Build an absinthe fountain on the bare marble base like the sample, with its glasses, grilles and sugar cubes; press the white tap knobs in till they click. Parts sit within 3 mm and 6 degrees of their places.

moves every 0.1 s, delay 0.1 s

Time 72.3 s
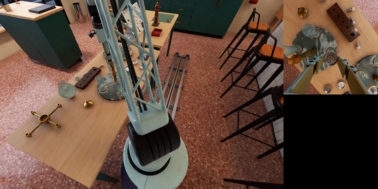C551 R435635447501600500462500593058e469466371

hold
hold
R500508500
R500515500
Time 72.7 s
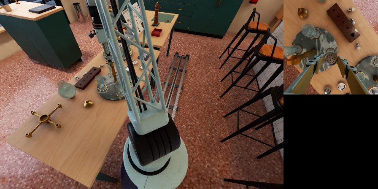C551 R435636447500600500462500593058e469467372

R500517500
R500510500
R500504500
R500502500
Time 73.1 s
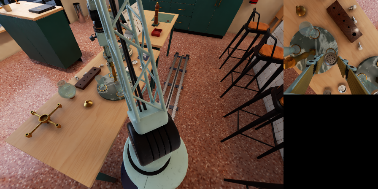C551 R435641447500600500462500593058e468469375

hold
hold
R500501500500500500513
hold
hold
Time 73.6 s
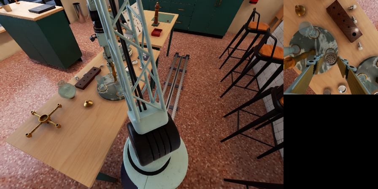C551 R435641447500600500462500593058e468469375

hold
hold
hold
R500492500
R502484502500500500504
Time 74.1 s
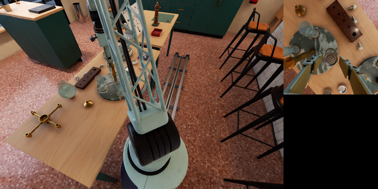C551 R435642447500600500462500593071e468469375

R510481511
R520485521
R531490534
R538495540
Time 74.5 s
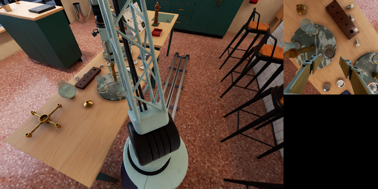C551 R441635452500600500462500593075e471467374

R541505545
R541514544
R539523543
R538529541
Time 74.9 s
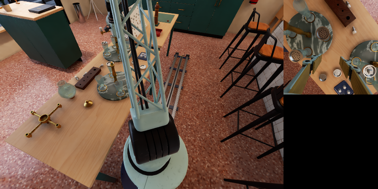C551 R457637470499600498462501593075e480473384

R536534540
R535536537
R531536534
R528534530
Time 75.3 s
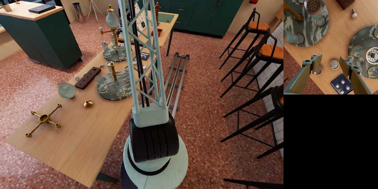C551 R471651486499600498462502593075e487485400

R522529525
R517524519
R511516512
R507510507
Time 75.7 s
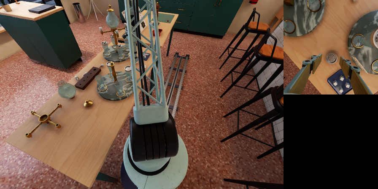C551 R480662495499600498462501593075e491496410

R503504503
hold
hold
R500500500
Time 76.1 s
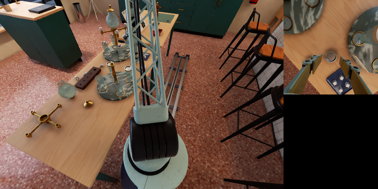C551 R481663497500600500462500593075e492498412

R500502500
R500510500
R500518500
R500522500
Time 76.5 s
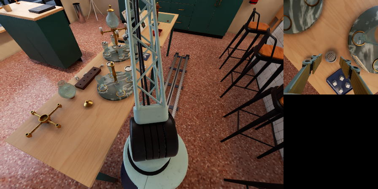C551 R481666497500600500462500593075e492498412

R500518500
R500513500
R500510500
R500505500
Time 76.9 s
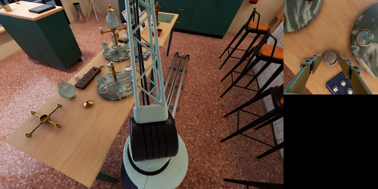C551 R481673497500600500462500593075e491503416

hold
hold
R500500500500500500478
R500500500
hold
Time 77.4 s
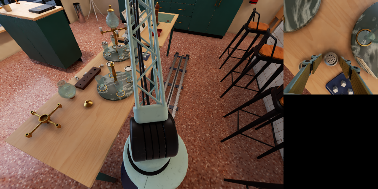C551 R481674497500600500462500593074e491503416

hold
hold
hold
R500500500500500500494
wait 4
R500489500
R500477500
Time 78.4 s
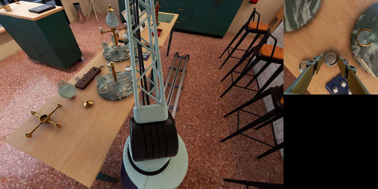C551 R481674497500600500462500593058e491504416

R498459499
R495450497
R490440494
R484438491
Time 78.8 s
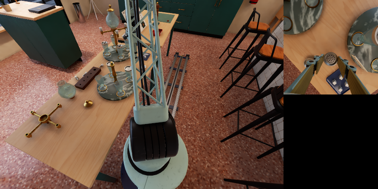C551 R480660496500600501462499593058e492495410

R474443486
R464450481
R454464476
R446476471
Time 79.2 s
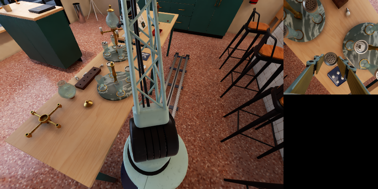C551 R471636491500600501463499593058e488482396

R442489467
R442496464
R446500460
R450501454
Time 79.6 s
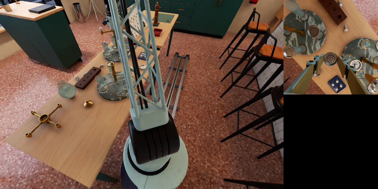C551 R449629478501600501463500593058e476475386

R457501448
R463500442
R472501438
R478500435
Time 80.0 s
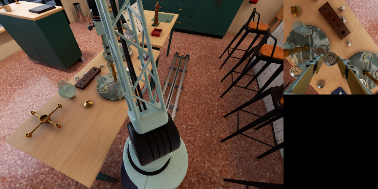C551 R431630458501600502462499593058e467469374

R485500434
R489500434
R492502435
R493504440
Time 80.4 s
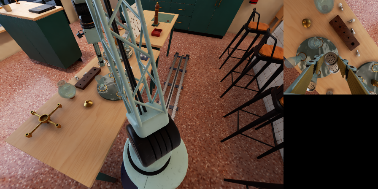C551 R424630431500600502462498593058e465460359

R494509451
R496513464
R498514479
R499512491
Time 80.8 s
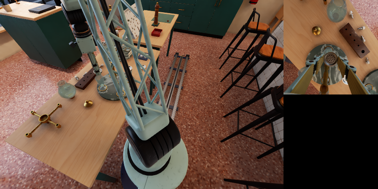C551 R421632411500600502462499593058e463456349

R500508497
hold
hold
hold
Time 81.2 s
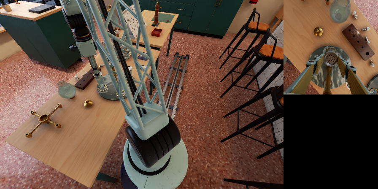C551 R421636409500600500462500593058e462457351

R499508500
R499515500
R499516501
R500510500
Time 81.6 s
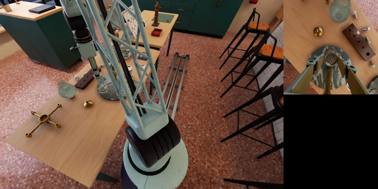C551 R421639409500600500462500593058e460458353

R500504500
hold
hold
R500501500500500500514
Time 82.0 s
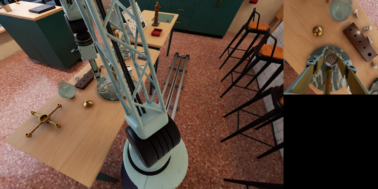C551 R421641409500600500462500593058e459460354

hold
hold
hold
hold
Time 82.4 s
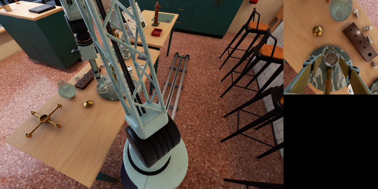C551 R421642409500600500462500593072e459460354

hold
R500491501
R501483504500500500504
R503480517
R505484532
R508489548
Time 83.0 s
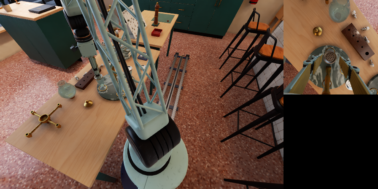C551 R421636411500600500462500593074e462458353

R510491558
R511492564
R512493564
R515494563
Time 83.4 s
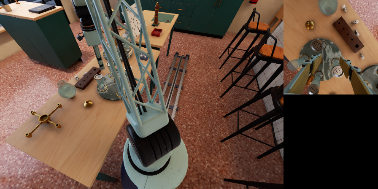C551 R425632433500600498462502593076e465462363

R519498562
R527503558
R536508552
R544515543
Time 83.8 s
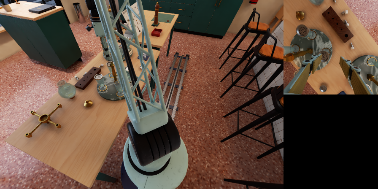C551 R432630458500600497462502593076e468470377

R550519536
R555524527
R557526521
R558528514
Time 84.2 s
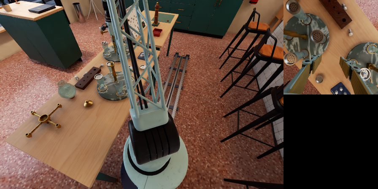C551 R451637473499600498462502593076e478477388

R558529510
R559530505
R558531502
R555530500
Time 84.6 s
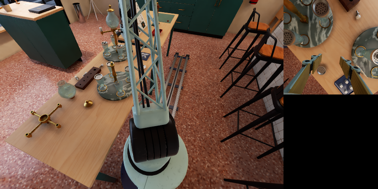C551 R475649478499600499462501593076e490481396

R550527499
R542523499
R533517499
R523513499
